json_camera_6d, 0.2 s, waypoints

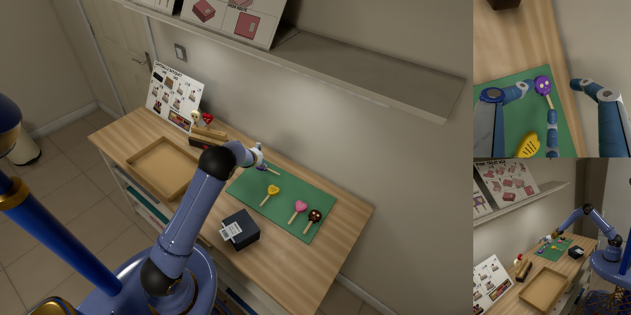R 95 0 1232, 25 -1 97, 93 -27 -24, 64, tips 0 -40 146, 35 20 147, -34 20 147. Base. Camera 1026, -1 -68 -74
{"arm": {"position": [0.095, 0.000, 1.232], "rotation": [-0.264, -0.963, 0.055, 0.932, -0.269, -0.241], "gripper": 0.064, "thumb": [0.000, -0.040, 0.146], "index": [0.035, 0.020, 0.147], "middle": [-0.034, 0.020, 0.147]}, "base": [0.000, 0.000, 0.000]}

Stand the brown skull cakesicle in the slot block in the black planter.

{"arm": {"position": [0.172, 0.056, 1.201], "rotation": [-0.179, -0.947, 0.266, 0.961, -0.227, -0.161], "gripper": 0.064, "thumb": [0.000, -0.040, 0.146], "index": [0.035, 0.020, 0.147], "middle": [-0.034, 0.020, 0.147]}, "base": [0.000, 0.000, 0.000]}
